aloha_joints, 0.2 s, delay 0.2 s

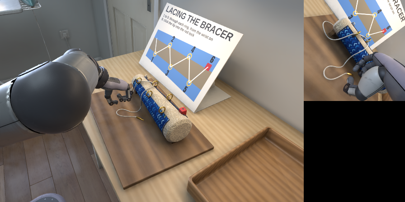R joints 127 44 53 123 66 74 -83, 483 -125 73, 1 -9 -100, 96 -29 4, 8, tips 14 25 91, 15 54 92, 5 37 62, -8 34 56. Torso joints 656. Base. Camera 208 -573 509, 52 57 -63, 74 -67 1
[2.210, 0.766, 0.928, 2.155, 1.147, 1.299, -1.447, 0.09, 0.014, 0.025, 0.091, 0.015, 0.054, 0.092, 0.005, 0.037, 0.062, -0.008, 0.034, 0.056, 0.656, 0.000, 0.000, 0.000]

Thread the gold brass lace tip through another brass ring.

[2.216, 0.760, 0.866, 2.179, 1.010, 1.231, -1.680, 0.09, 0.014, 0.026, 0.091, 0.015, 0.054, 0.092, 0.006, 0.037, 0.063, -0.008, 0.034, 0.056, 0.655, 0.000, 0.000, 0.000]
